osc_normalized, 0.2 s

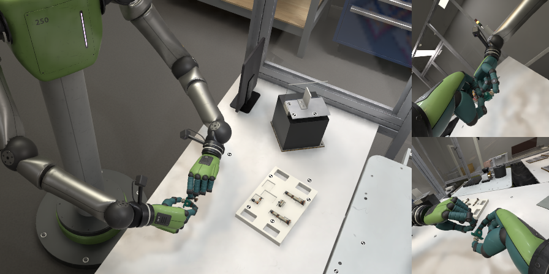R 634 92 94, -38 73 -57, 89 46 0, 20, tips 15 23 124, 15 71 125, 6 45 62, -10 42 56, -22 42 51. L 639 112 103, 46 -48 -75, -38 65 -66, 0, tips 17 -34 107, 19 -54 108, 6 -45 63, -10 -43 56, -22 -41 51. Camera 1221 -334 1241, -51 41 -76, 57 82 6

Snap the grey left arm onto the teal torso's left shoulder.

[0.000, 0.000, 0.000, 0.000, 0.000, 0.000, 0.89, 0.000, 0.000, 0.000, 0.000, 0.000, 0.000, 0.000, 0.000, 0.000, 0.000, 0.000, 0.000, 0.000, 0.000, 0.000, -0.002, -0.009, -0.012, 0.033, -0.003, -0.012, 1.00, 0.000, 0.000, 0.000, 0.000, 0.000, 0.000, 0.000, 0.000, 0.000, 0.000, 0.000, 0.000, 0.000, 0.000, 0.000]
